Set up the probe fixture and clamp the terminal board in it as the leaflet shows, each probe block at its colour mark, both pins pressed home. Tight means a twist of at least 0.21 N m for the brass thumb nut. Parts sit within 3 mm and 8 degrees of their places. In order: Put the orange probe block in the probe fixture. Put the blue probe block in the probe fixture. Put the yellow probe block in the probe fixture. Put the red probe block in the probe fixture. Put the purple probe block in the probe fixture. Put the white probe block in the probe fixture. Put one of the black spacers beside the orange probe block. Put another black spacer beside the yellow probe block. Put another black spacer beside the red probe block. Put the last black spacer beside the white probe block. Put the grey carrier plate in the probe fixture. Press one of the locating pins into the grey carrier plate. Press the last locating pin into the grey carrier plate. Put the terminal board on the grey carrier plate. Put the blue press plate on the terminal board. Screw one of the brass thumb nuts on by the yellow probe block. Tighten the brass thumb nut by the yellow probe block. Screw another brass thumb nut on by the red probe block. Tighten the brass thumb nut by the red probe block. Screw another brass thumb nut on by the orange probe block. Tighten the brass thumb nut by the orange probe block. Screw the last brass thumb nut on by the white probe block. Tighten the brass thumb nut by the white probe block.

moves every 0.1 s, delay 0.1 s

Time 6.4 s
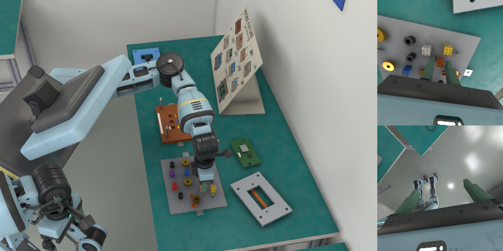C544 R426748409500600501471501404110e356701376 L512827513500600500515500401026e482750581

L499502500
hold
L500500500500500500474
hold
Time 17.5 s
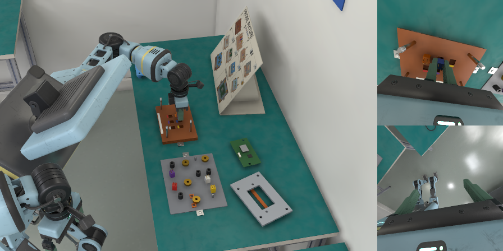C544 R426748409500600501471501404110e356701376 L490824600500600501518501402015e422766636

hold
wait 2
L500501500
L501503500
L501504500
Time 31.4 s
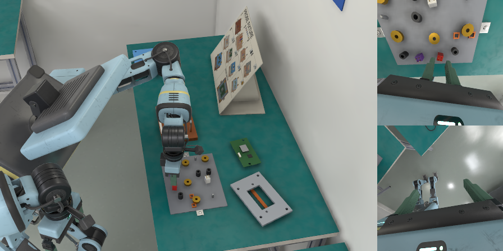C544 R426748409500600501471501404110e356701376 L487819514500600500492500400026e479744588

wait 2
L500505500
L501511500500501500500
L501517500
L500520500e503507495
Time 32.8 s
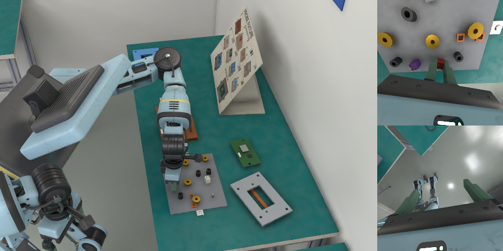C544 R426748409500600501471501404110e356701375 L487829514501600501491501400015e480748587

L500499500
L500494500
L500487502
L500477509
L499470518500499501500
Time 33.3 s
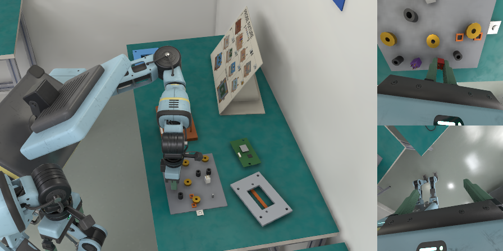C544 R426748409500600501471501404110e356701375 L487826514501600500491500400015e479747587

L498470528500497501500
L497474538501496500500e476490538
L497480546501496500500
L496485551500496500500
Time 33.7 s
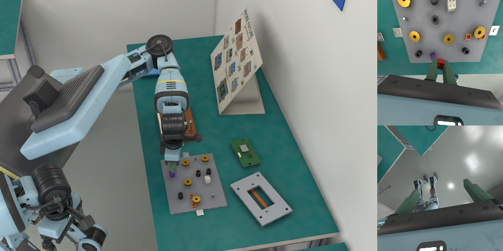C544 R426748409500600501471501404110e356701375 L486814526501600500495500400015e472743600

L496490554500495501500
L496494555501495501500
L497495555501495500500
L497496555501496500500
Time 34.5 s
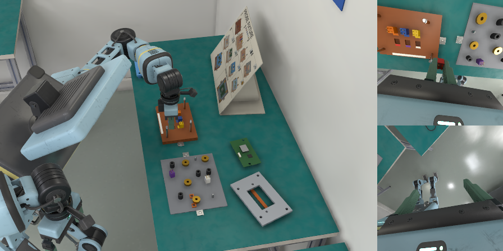C544 R426748409500600501471501404110e356702375 L483807573500600500509500400015e434759633

L498506553501495500500
L498512550501496500500
L498520543501496500500
L498525534501497500500
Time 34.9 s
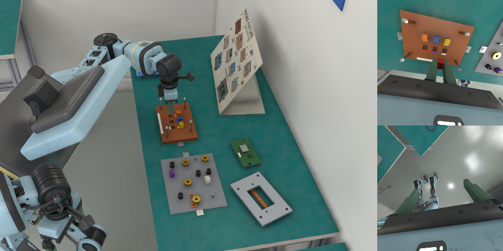C544 R426748409500600501471501404110e356702376 L481810595500600500515500401015e417767637

L499528522501498500500
L500527512
L500521505
L500513501
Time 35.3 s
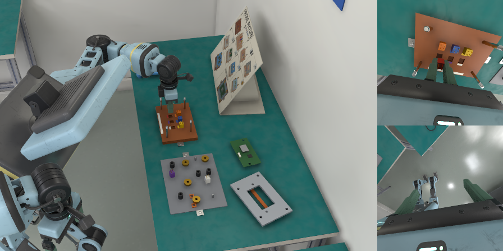C544 R426748409500600501471501404110e356702376 L480821606500600501519501402015e410769638

L500506500
hold
hold
hold
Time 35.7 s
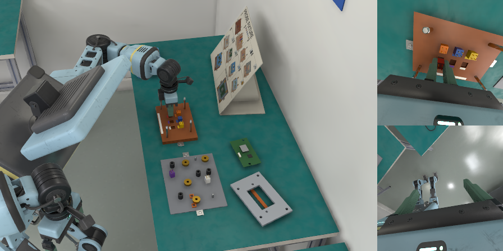C544 R426748409500600501471501404110e356702376 L480825606500600501519501402015e410769638

hold
L500501499
L500503499
L500505500
L500505501
L500505500
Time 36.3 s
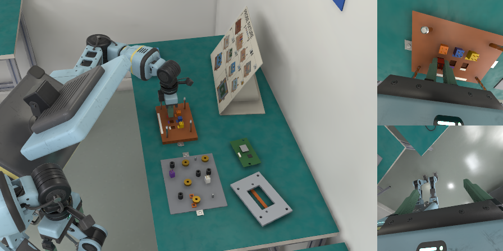C544 R426748409500600501471501404110e356702376 L480826606500600501519501402015e410769638

L500505500
L500504500
hold
hold
L500501500500500500510
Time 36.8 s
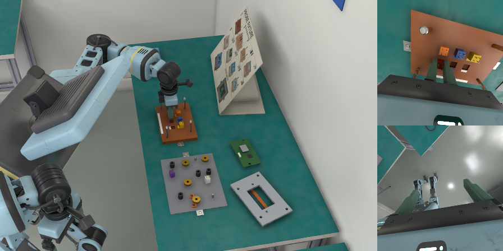C544 R426748409500600501471501404110e356702376 L480828606500600501519501402015e410769638

L500501500500500500508
hold
hold
L500497500
L500491500
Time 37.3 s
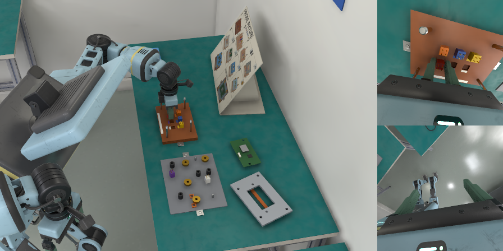C544 R426748409500600501471501404110e356702376 L480828606500600501519501402023e410769638

L500483498
L500474496
L501470488500499500500e508500499
L502472476500497500500e517498498
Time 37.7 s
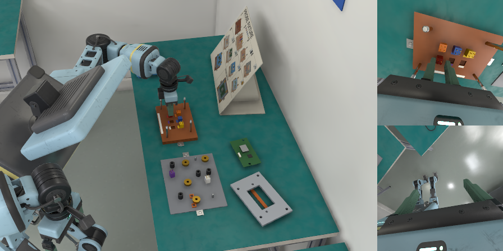C544 R426748409500600501471501404110e356702376 L480821606500600501519501402023e410768638

L502478464500496500503e523493498
L501484456500496501500
L502489451500496500500
L502493448500495500500
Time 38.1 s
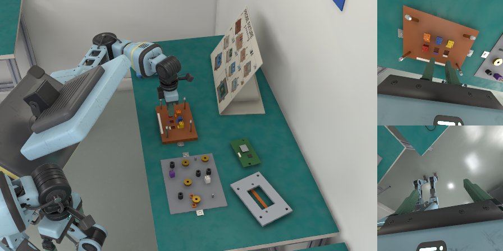C544 R426748409500600501471501404110e356702376 L481811591500600501524501403026e419765637

L502495447499495500500
L502497447499495500500
L502499447499495500500
Re501500500 L503499447499495500500e546479473
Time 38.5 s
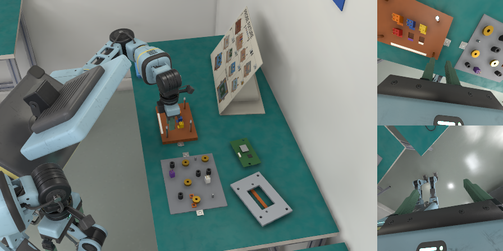C544 R426748409500600500471501404110e356701376 L482808569501600501531501405026e438758631

L502501447499495501500e545479469
L503503448499495500500e543481464
L502507451499495500500
L502511457500495500500
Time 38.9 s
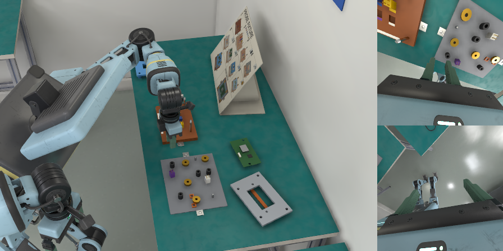C544 R426748409500600500471501404110e356701375 L484809545500600501538501407026e458749618

L502515466499496500500
L501520477
L501519487
L501514495
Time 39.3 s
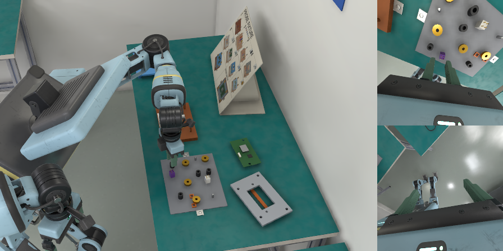C544 R426748409500600501471501404110e356701375 L484815530500600501543501410026e470749605

L500508499
hold
hold
hold
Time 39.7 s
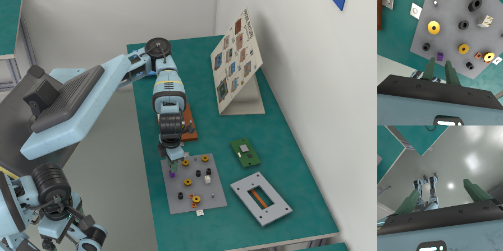C544 R426748409500600501471501404110e356701375 L484819529500600500543500410026e471750603

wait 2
L500505500
L500511500
L500517501e502504498
L500520501
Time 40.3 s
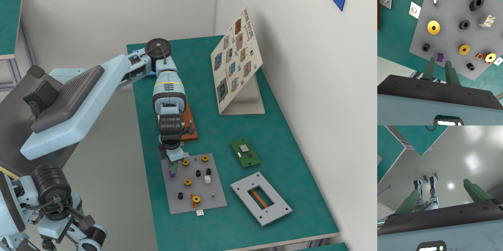C544 R426748409500600501471501404110e356701375 L484822529500600500543500410026e471751603

L500517500
L500511500
L500505500
hold
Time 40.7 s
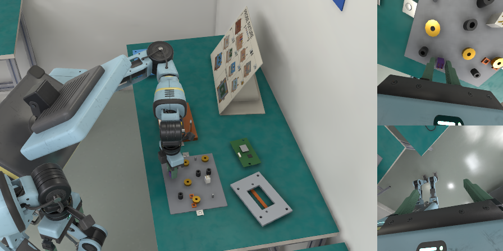C544 R426748409500600501471501404110e356702375 L485829529500600500543500410026e472754602

hold
L500500500500500500474
hold
hold
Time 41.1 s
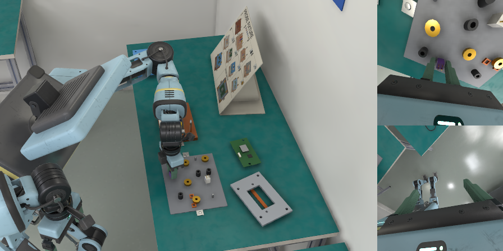C544 R426748409500600501471501404110e356702375 L485829529501600500543500410018e472754602

hold
L500499500
L500494500
L500487503
L500477511501501500500
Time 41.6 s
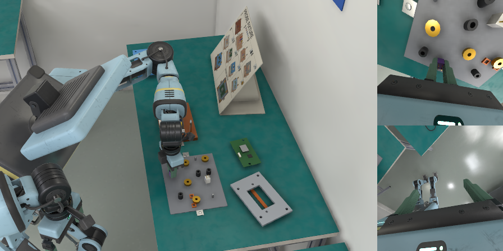C544 R426748409500600501471501404110e356702375 L485828529501600500543500410015e472753603

L500471520501502500500
L499471531500503500500
L499474540500504500500e467497535
L499479547500505500500e461501536
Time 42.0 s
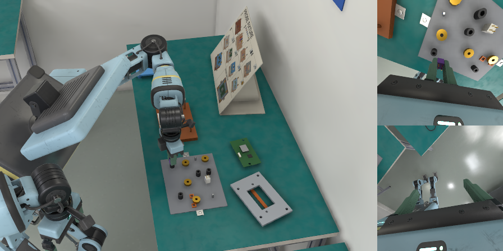C544 R426748409500600501471501404110e356702375 L484817537501600501540500408015e465751611

L498483551500506500500
L498487554501506501500
L499489555501506501500
L499493555501506500500
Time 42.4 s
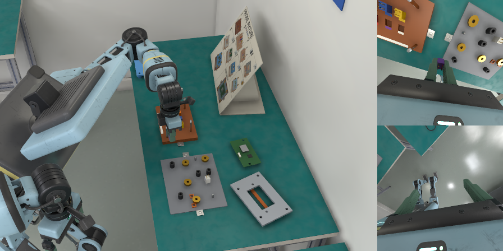C544 R426748409500600501471501404110e356702375 L483809559501600500533500405015e446754627

L499497555501506500500
L499503554501505500500
L499510550501505500500
L500519542501504500500e469515507
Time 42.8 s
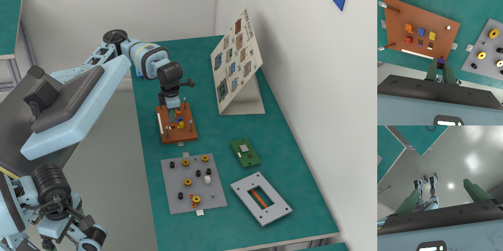C544 R426748409500600501471501404110e356702375 L482808583500600500524500403015e426762635

L500527532501503500500e477513504
L500530520
L500529510500501500500
L500521504
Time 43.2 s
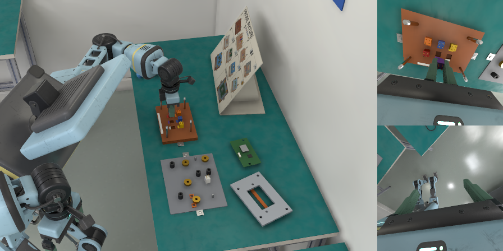C544 R426748409500600501471501404110e356701375 L482818597500600500520500402015e416767637

L500513501
L500506500
hold
hold
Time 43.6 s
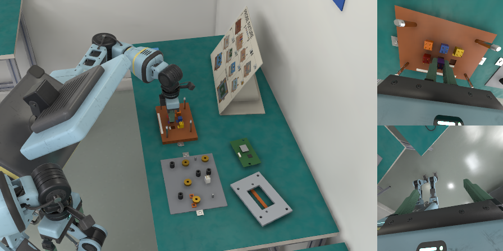C544 R426748409500600501471501404110e356701375 L482825598500600500519500402015e415767637

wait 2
L500501499
L501503499
L501505500
L500505500
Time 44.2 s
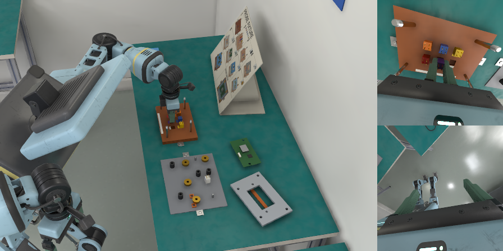C544 R426748409500600501471501404110e356701375 L482825598500600500519500402015e416767637

L499506500
L499505500
L500506500
L500503500
